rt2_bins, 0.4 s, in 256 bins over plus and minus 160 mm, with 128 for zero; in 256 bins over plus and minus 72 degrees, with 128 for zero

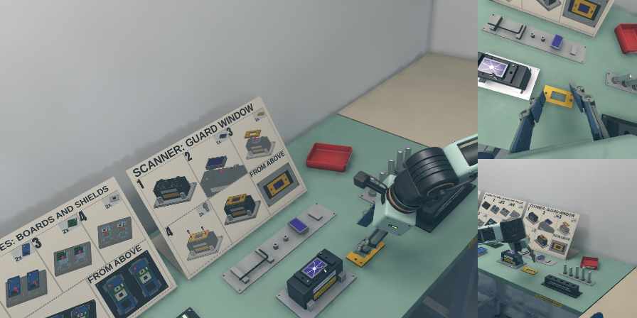R 465 -67 71, 48 2 -87, 52 -81 27, 61. Camera 27 461 793, 71 -41 -57, -59 -79 -16

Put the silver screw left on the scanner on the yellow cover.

0 127 152 147 100 148 196 219
